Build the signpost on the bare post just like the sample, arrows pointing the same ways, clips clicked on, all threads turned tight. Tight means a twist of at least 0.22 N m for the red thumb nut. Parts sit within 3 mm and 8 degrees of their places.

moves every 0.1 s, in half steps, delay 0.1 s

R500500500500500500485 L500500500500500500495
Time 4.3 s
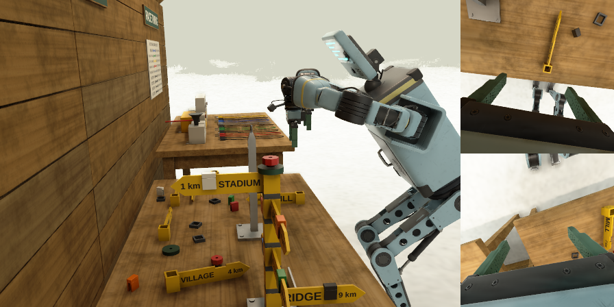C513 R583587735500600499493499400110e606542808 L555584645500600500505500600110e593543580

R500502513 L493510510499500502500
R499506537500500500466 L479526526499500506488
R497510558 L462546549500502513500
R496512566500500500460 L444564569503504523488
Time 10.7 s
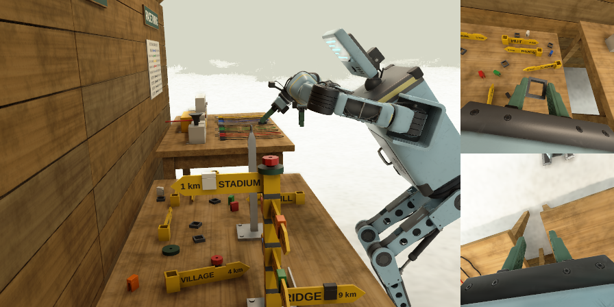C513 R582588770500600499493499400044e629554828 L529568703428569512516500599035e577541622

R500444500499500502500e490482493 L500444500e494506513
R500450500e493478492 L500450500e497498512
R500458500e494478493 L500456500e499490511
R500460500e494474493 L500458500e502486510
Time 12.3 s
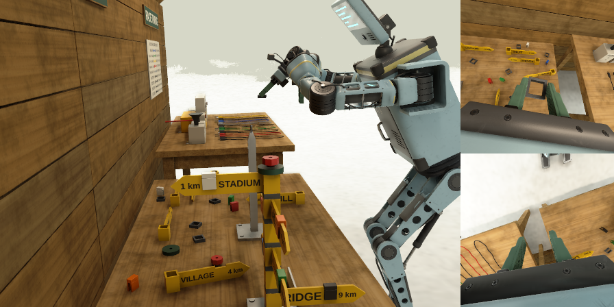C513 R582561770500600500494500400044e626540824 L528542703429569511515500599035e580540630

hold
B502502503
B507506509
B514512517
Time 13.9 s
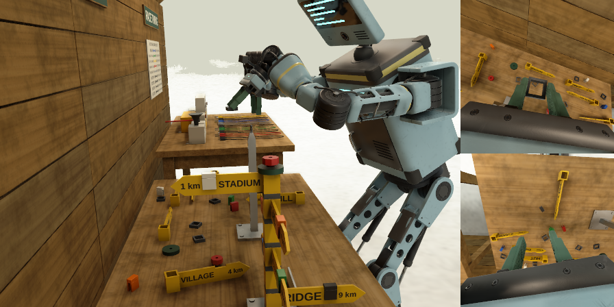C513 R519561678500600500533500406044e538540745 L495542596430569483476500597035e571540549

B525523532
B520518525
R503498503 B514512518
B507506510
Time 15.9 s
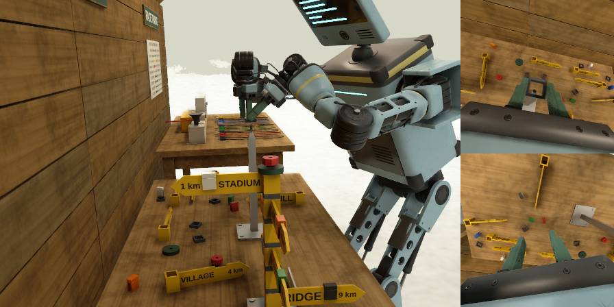C513 R510561657500600500541499409044e524539725 L511549588428569497496500600035e577548527

hold
L501512498501500498500
L503526497
L503542497501500498500
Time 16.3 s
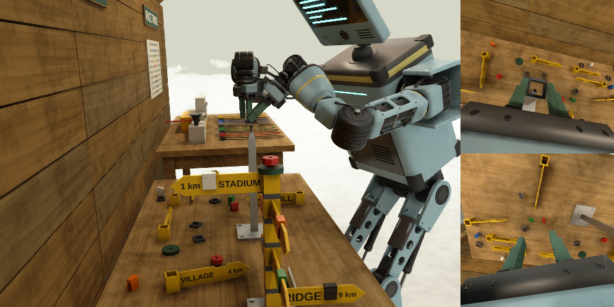C513 R510561657500600500541500409044e524539725 L511552587429570497496500600035e578550527

L501552498
L499558502
L499562502
L500572500
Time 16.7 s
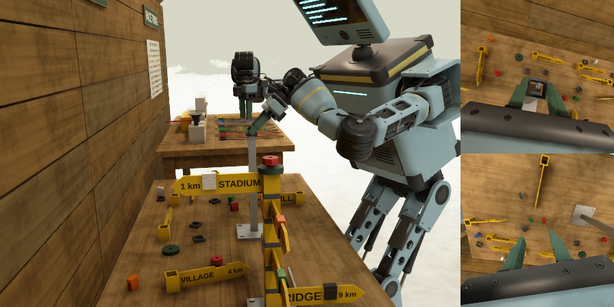C513 R510561657500600500541500409044e524539725 L511564587429570498496500600035e581558526

L501584498e522544490
L500600500e527548490
L500612500e531556494
L500614500e533556500
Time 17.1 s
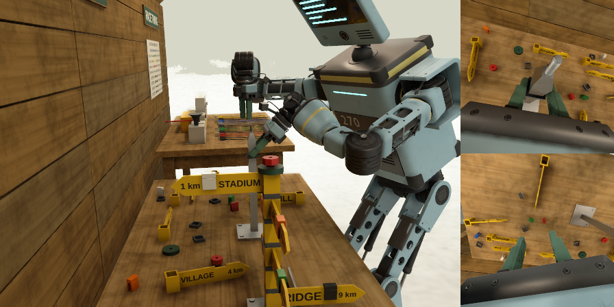C513 R510561657500600500541500409044e524540725 L511582587429570498496500600035e585566524

L502618501e534556502
L502618501e533552504
L503618499e532550508
L502616501e530548512
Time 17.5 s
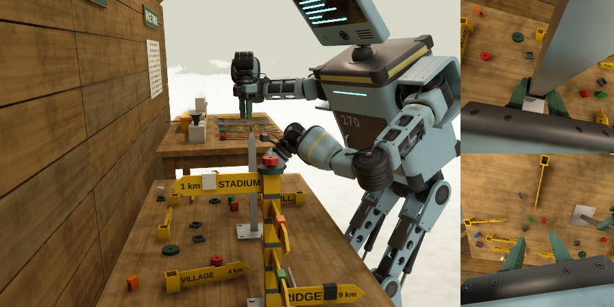C513 R510561657500600500541500409044e524540725 L511611587429570497496500600035e594580525

L502614501e528544515
L502606501e525538518
L502592501e520532518
L502572501e515524516
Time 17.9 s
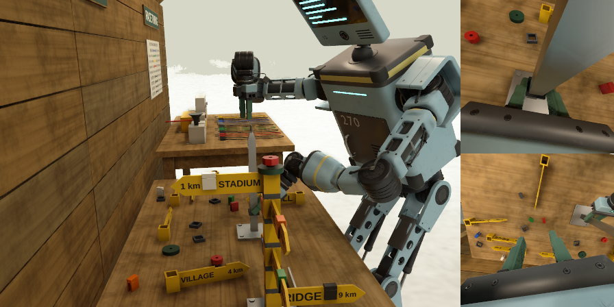C513 R510561657500600500541500409044e524539725 L511631587429570497496500600035e598587528

L500550500e510516511
L500538500e507512510
L500532500e505510509
L500520500
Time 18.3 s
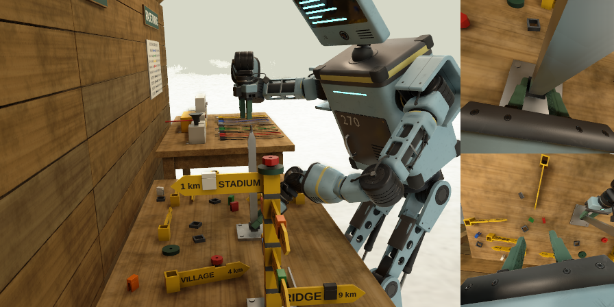C513 R510561657500600500541500409044e524539725 L511643587429570497496500600035e601592532

L500508500
hold
hold
L500502500500500500512
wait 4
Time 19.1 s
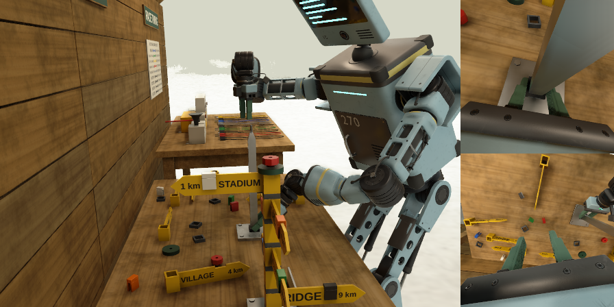C513 R510561657500600500541500409044e524539725 L511644587429570497496500600035e601592532

hold
L500500500
hold
R493508506500498500500 L509492500
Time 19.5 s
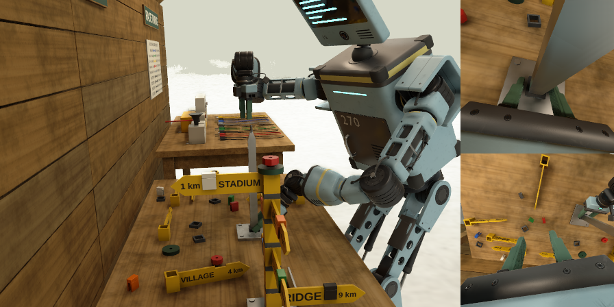C513 R510561657500600500541500409044e524539725 L512644587429570498496500600047e601592532

R482524516501496498500e511496518 L522478501
R465544528503488495500e518488533 L538464500
R449564540504478491500e519496531 L549454498501500498500
R439578551508470488500e516512523 L559452481501498494500
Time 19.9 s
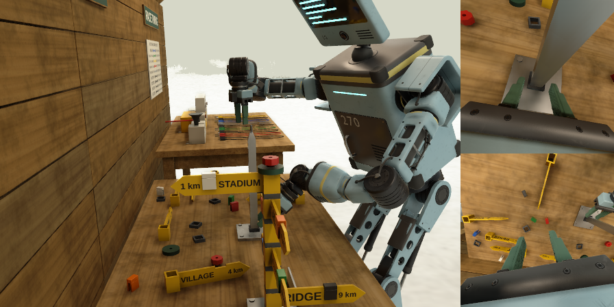C513 R503570662504600502549499413044e527539730 L519637587429571498496499600047e604592527

R433584555510464487500e507520508 L569454450501498489500
R431588559513458486500e501522498 L577470423501498483500
R432586557516452485500 L573482404501496478500
R429586558517448486500 L566490394500496476500e560452422
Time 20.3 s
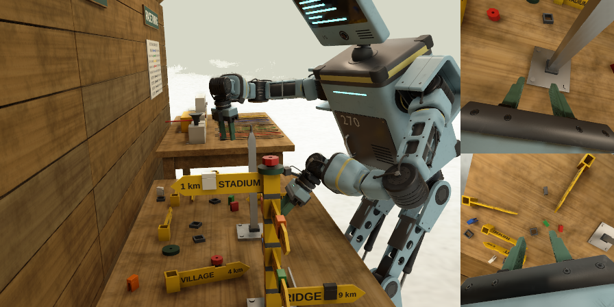C513 R489588675513598513573500432044e527543729 L534630573437578497494499600047e614586512

R427588559519446487500 L563498391501496474500e563444425
R429586560520448489500 L563498392503496475500e566442433
R426584561521448492500 L566494390503496475500e571440440
R424586560520450494500 L570492391501496474500e573438447
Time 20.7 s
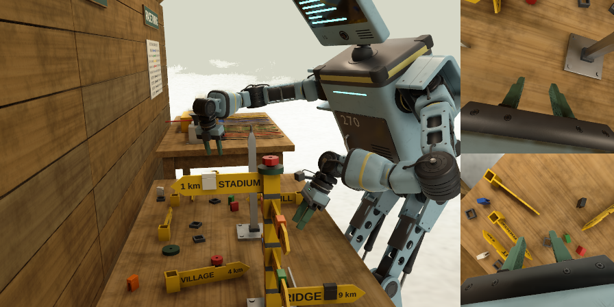C513 R474607689513594533593499464044e523548722 L548629549453588496491499600047e629573497

R423586557519454498500 L570486396500496476500e574436455
R426586556518460499500 L567486401501496478500e574438464
R427582553515466500500 L567484407502496481500
R440568540510476502500 L556486422501496487500
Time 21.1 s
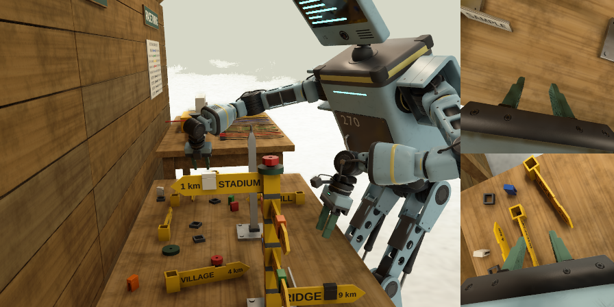C513 R458625702504588547600499493044e520554712 L563626528468595496488500599047e645560489

R456548528505486503500 L538488445502498492500
R475528517504492502500 L523494469
R489512504501496503500 L510498487
R496504498
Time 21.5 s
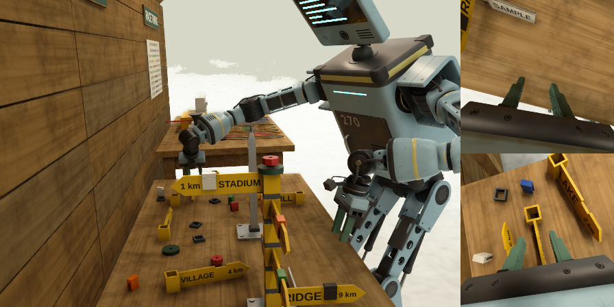C513 R452632707500586550600499500044e519558706 L569624520471596497487500599047e652555488

hold
hold
R499522506500500500490
R500542515500500500481
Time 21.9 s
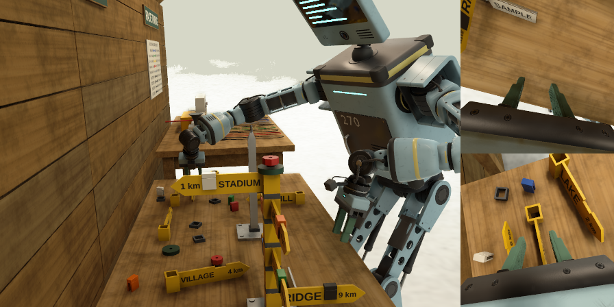C513 R452632707499587550600500501044e519558706 L569624520471596496487500599047e652555488

R501554518
R499552517499500502497
R500548515
R499536511
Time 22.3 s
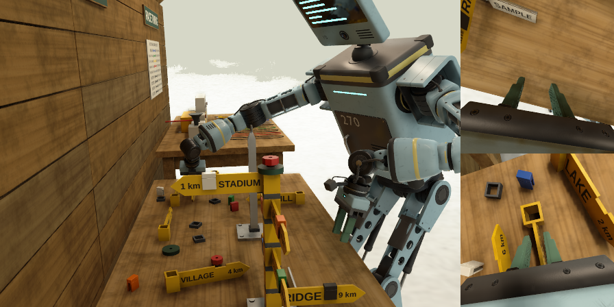C513 R452644711499587550600500501024e520565700 L569624520471596496487500599047e652555488

R500522504
R499510502
hold
hold
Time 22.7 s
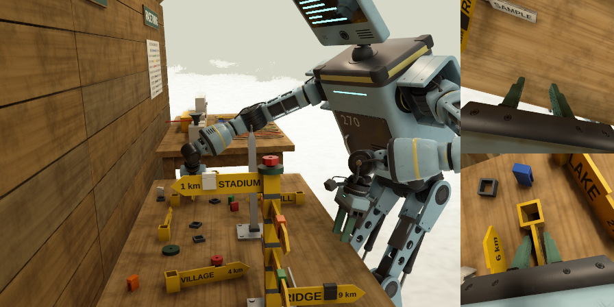C513 R452647712499587550600501501024e520567698 L569624520471596496487500599047e652555488

R501500498500500500476
hold
R500500500
hold
hold
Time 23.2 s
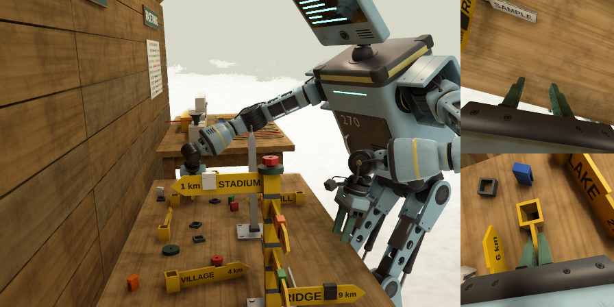C513 R452647712499587550600501501006e520567698 L569624520471596496487500599047e652555488

hold
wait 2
R499476497
R502450492500498500500
R505430485500490500500
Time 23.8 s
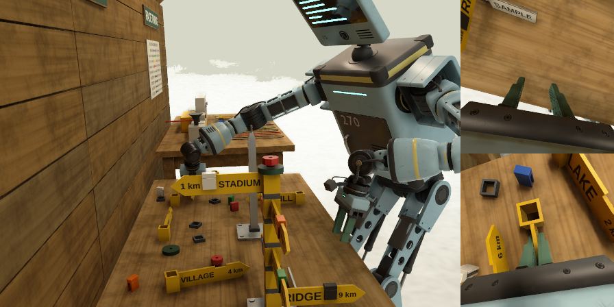C513 R452644711499587550600501501005e520566699 L569624520471596496487500599047e652555488

R512420475500482500500
R521416464500476500500
R532414449500470500500
R541416440501466498500
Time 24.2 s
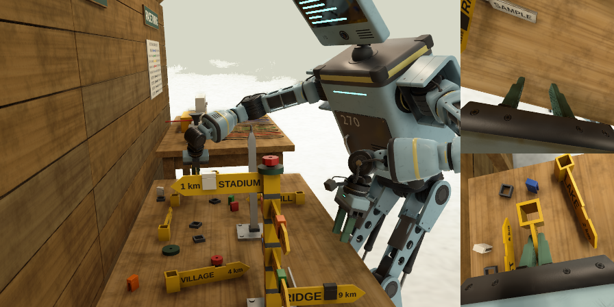C513 R456625703490587549598501519005e523555717 L569624520471596496487500599047e652555488

R546414429501460498500e508458539
R552414420500456500500
R555412413500454500500
R555412413501454498500
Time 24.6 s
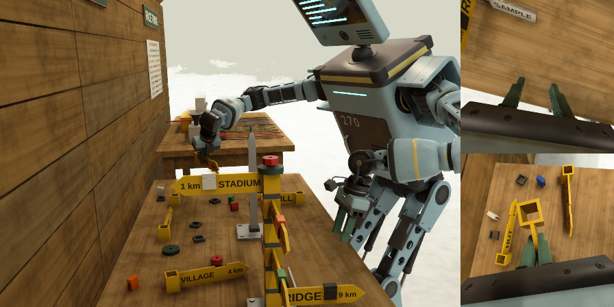C513 R467607686475586543587501548005e524547724 L569624520471596496487500599047e652555488

R554414410503452499500
R554416410500452500500
R555416409500452500500e487468481
R556418407501452498500
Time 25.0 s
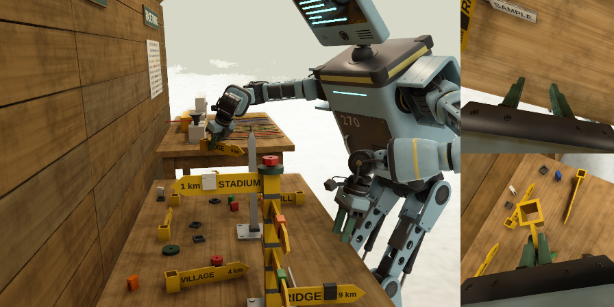C513 R478588667461586532565501576005e523541722 L569624520471596496487500599047e652555488

R555418404501452498500
R555420404501452498500e479444460
R557420405500452500500e481422454
R558422403500454500500e486414449
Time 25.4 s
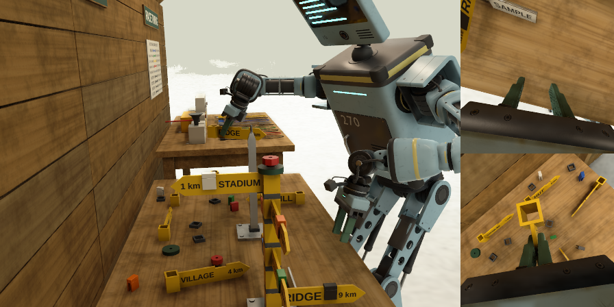C513 R490571646452586517534500594005e518530713 L569624520471596496487500599047e652555488

R558426401501456498500e488424440
R559430400501460498500e494426431 Le500498500
R563440397500464500500e496438419
R564446393498470499500e501442412
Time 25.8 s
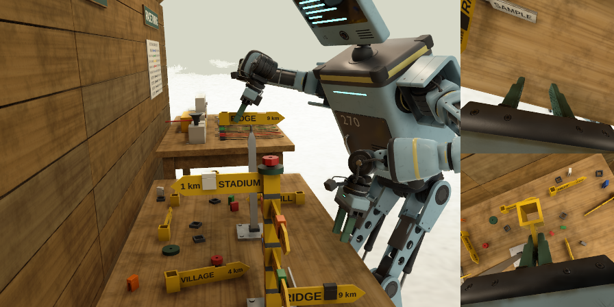C513 R501557627450587504508500600005e517517703 L569624520471596496487500599047e652555488

R568456390498482499500e509436399
R569470393500494500500e515446386
R570484396500498500500e523456383
R564498404e532458392
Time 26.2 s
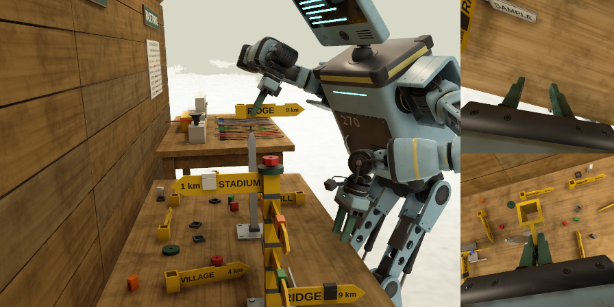C513 R518549601450587498496500600005e519502674 L569624520471596496487500599047e652555488

R549504426e527476418 L500500500
R533504451e518490447
R514504478
hold
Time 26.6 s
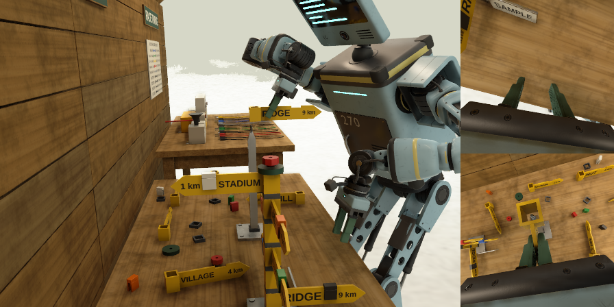C513 R525550589450587498496500600005e524499661 L569624520471596496487500599047e652555488

hold
hold
hold
R492500498501500498500
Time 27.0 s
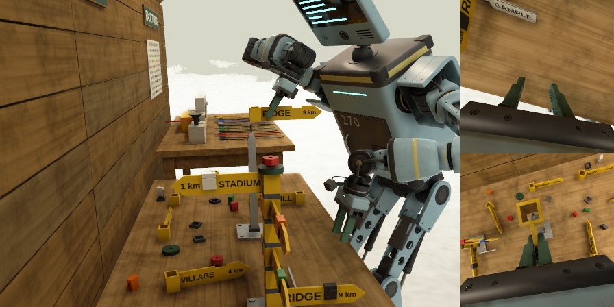C513 R525550589450587498496500600005e524499661 L569624520471596496487500599047e652555488

R486500498501500494500
R483504499501500494500
R487512499500500496500
R494530499
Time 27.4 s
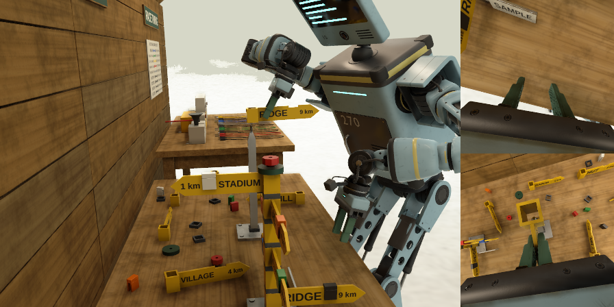C513 R522551589454589498496500600005e522501662 L569624520471596496487500599047e652555488

R498548499
R500558500
R500560500
R503566499
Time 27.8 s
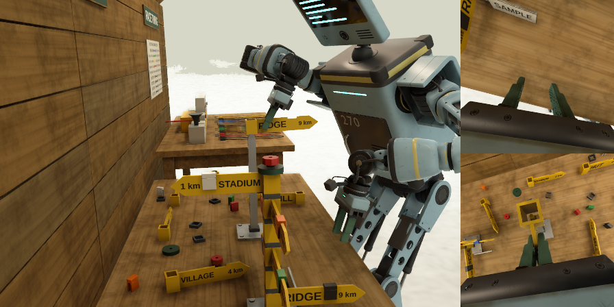C513 R522563589454589498496500600005e520507661 L569624520471596496487500599047e652555488

R500576500e490536493
R500592500e490544489
R500606500e491552485
R501614498e491558485
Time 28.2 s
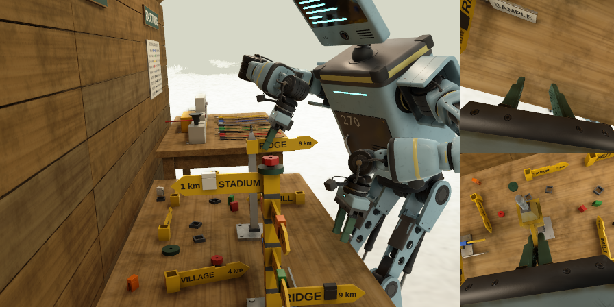C513 R522582589453588498496500600005e518516659 L569624520471596496487500599047e652555488

R500618500
R501612498498500499500
R500616500
R500616500
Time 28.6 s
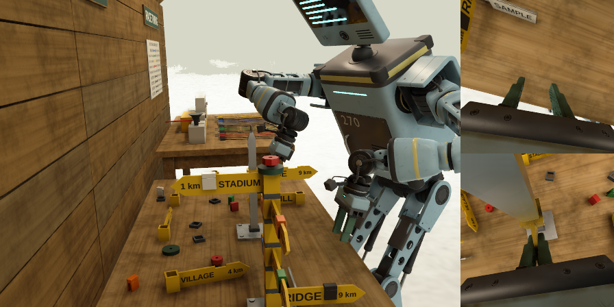C513 R522607589454589498496500600005e517531655 L569624520471596496487500599047e652555488

R501614498e508566482
R501604498e510560483
R501592498e511556485
R501572498e511546490
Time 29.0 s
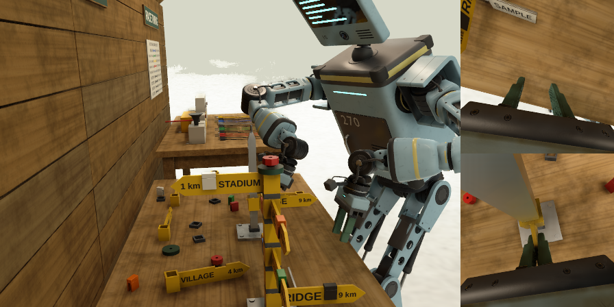C513 R522630589454589498496500600005e519545651 L569624520471596496487500599047e652555488

R499550497e510532493
R501538498e507524494
R501532498
R501518498
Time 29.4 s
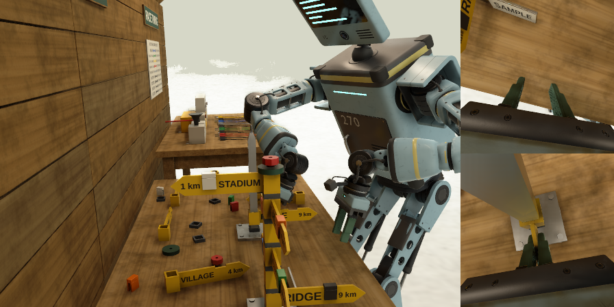C513 R522639589454589498496500600005e521550650 L569624520471596496487500599047e652555488

R499506497
hold
hold
hold
R501500498498500499519
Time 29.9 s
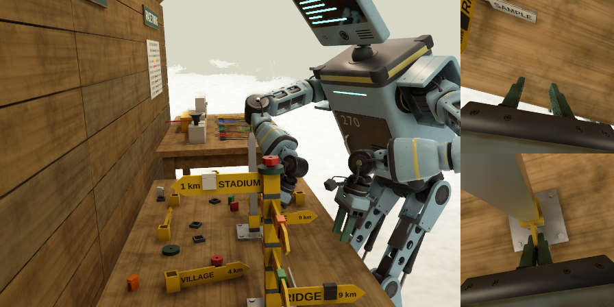C513 R522641589454589498496500600005e521552650 L569624520471596496487500599047e652555488

hold
hold
hold
R504488502 L500486500
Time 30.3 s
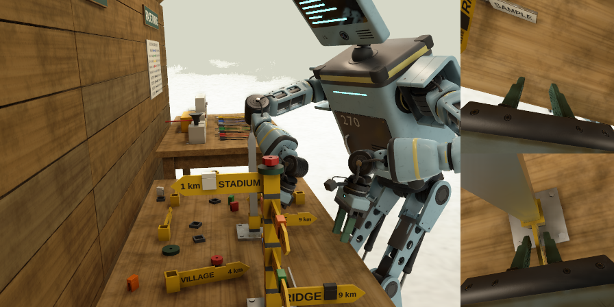C513 R522641589454589498496501600024e521552650 L569624520471596496487500599047e652555488

R514470502 L500460500
R528450506500504500500 L498426499
R536438512501512498500 L498394499
R532442537501532494500 L501374498
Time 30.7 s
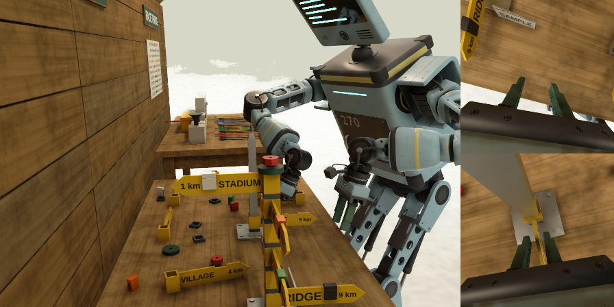C513 R528632590454589499500501600024e520547650 L569609520471596496487500599047e653550487

R519458573499558488500e482486538 L501364498e497452492
R507480600498574486505 L498364499
R496496608496580485500 L497360501
R491508606493580486506 L499364502
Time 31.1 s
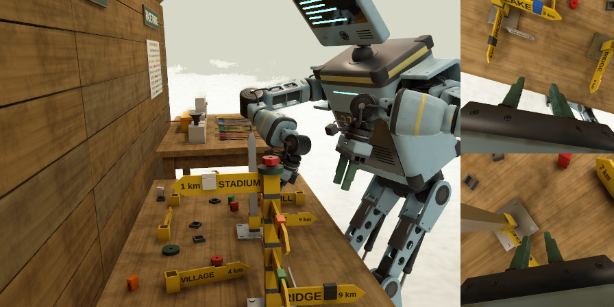C513 R530626608467593517548501588029e516547663 L569580520471596496487500599047e652541485

R490514603491582487500 L498364499
R489514601490582489504e492514613 L498364499
R489514596489580491500e500508615 L498368499
R491512592487580494504e509508619 L498386499
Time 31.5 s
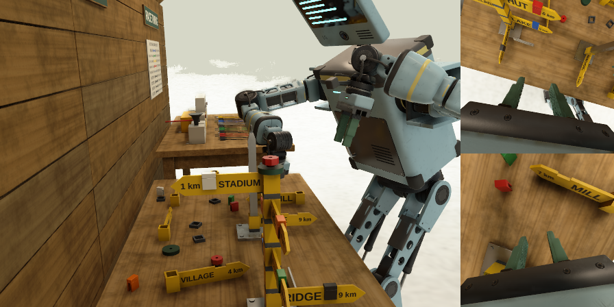C513 R528628628486596523586501551037e514550681 L569554520471596497487500599047e646536485

R490512588485580495500e519506621 L500422500e472462505
R489510587484582497503e529502623 L500454500e488470503
R489506585485580500500e537496620 L500482500
R491504586486580502500e547492618
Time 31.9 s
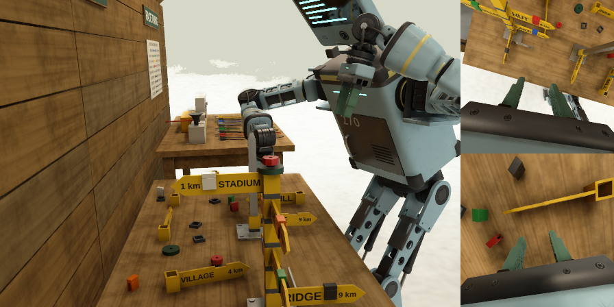C513 R526631650502599514599500485044e520551714 L569539520471596497487500599047e640527486

R490502590485580504500e560488618
R487502595487576505500e570480616
R486500603490570508500e578470608
R490500594492556507500
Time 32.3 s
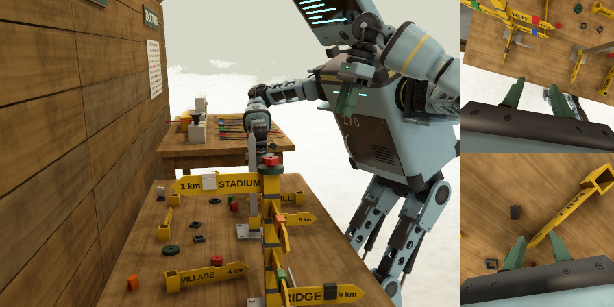C513 R524631670502600503575500434044e535547739 L569539520471596497487500599047e640527486

R492498569496536505500
R495498540497518501500
R497500516
hold
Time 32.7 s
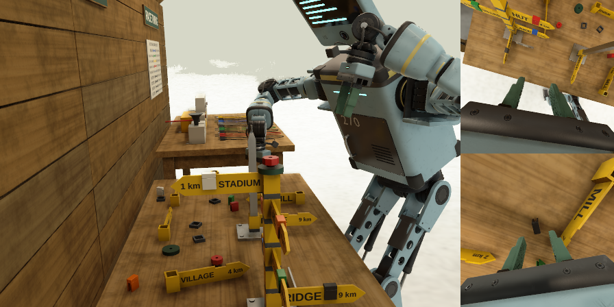C513 R523631681500600500562500421044e543543747 L569539520471596497487500599047e640527486

R500500500
hold
R500512500502500501492
R500532500502502501500
R502548501500502500486
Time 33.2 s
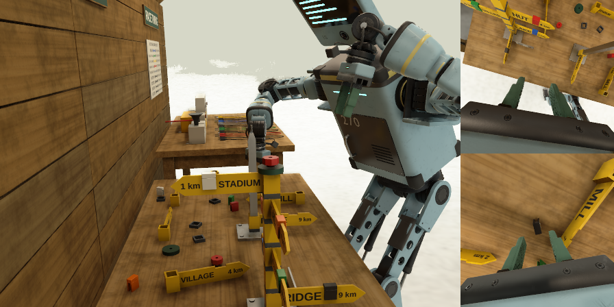C513 R523632681500600500562500422036e542545746 L569539520471596497487500599047e640527486

R502556501500502500500
R501550498500502500500
R501542498
R500530500
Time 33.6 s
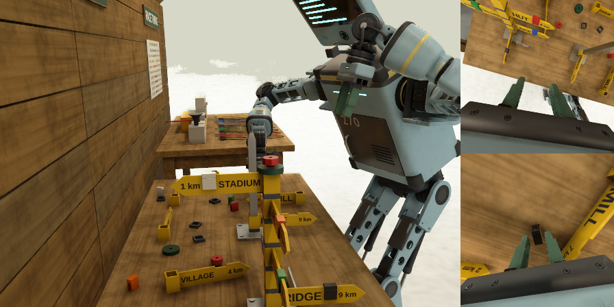C513 R523642681500600501561500421029e540548744 L569539520471596497487500599047e640527486

R499514502
R500504500
hold
R500500500500500500471
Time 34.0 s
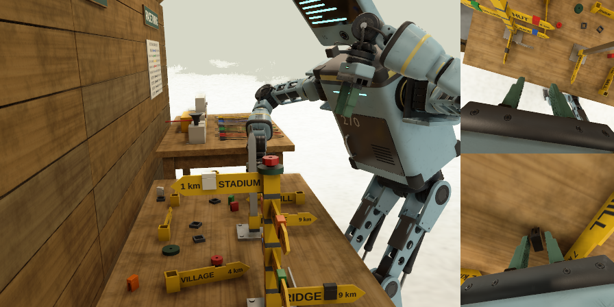C513 R523646681500600501561500421029e540550743 L569539520471596497487500599047e640527486

hold
hold
hold
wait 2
R500478500
